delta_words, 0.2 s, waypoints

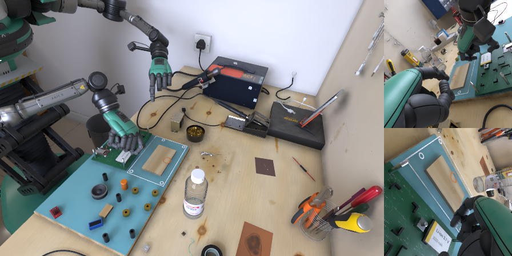R -173 520 485, -16 93 -34, 95 5 -31, 24, tips 16 20 107, 16 74 108, 6 44 73, -10 42 62, -22 39 58. L -96 445 706, 5 93 -35, -12 35 93, 0, tips 32 -78 95, 29 -110 121, 6 -41 64, -10 -37 59, -22 -37 54. Base. Camera 558, 5 64 77, 100 -7 0

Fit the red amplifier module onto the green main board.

R left 1 up 21 near 4 tipaway 2 ccw 2 tipright 2 open 13t499490508i499509508m500500501r500500501l501500500 L right 0t500500499i500500500m500500500r500500500l500500501
